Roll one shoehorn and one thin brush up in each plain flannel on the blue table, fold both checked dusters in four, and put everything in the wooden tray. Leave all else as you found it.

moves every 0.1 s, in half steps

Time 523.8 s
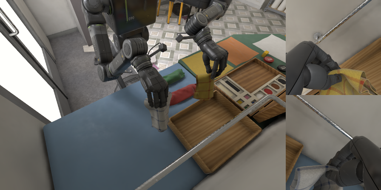C555 R516607318521589460541455421000t515537625i521551626m504549626r487547621l473549609e450633384 L571607352521589459459546579000t516463626i522447626m503450627r487453622l472451609e600581454

hold
hold
hold
hold
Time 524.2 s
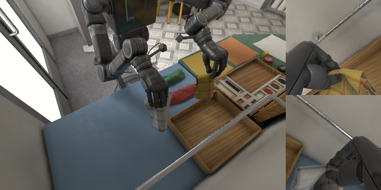C555 R516607318521589460541455421000t515537625i521551626m504549626r487547621l473549609e450633384 L571607352521589459459546579000t516463626i522447626m503450627r487453622l472451609e600581454

hold
hold
hold
L510498491496498499500
L522500480493494496500
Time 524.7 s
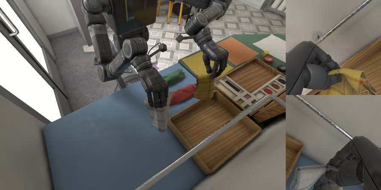C555 R516607318521589460541455421000t515537625i521551626m504549626r487547621l473549609e450633384 L572607351521589459459547578000t516463626i522447626m503450627r487453622l472451609e599582454

L534502469489492494500
L538502462487492494500
L541504459486494493500
L540504459486494493500e488510485
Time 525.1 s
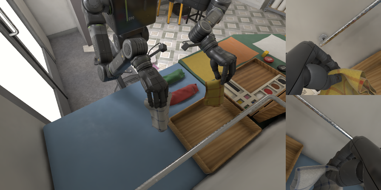C555 R516607318521589460541455421000t515537625i521551626m504549626r487547621l473549609e450633384 L580608343528584453457554572000t516463626i522447626m503450627r487453622l472451609e598584452

L538508458486496491500e488510485
L536512457486498491500e486514485
L533522460488500492500
L531528460487500494500
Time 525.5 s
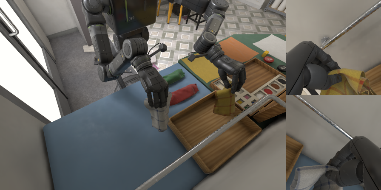C555 R516607318521589460541455421000t515537625i521551626m504549626r487547621l473549609e450633384 L588611334533578446460563566000t516463626i522447626m503450627r487453622l472451609e595587449

L529534459487500494500
L527534458487500494500
L527534458489500494500
L527532458491500495500
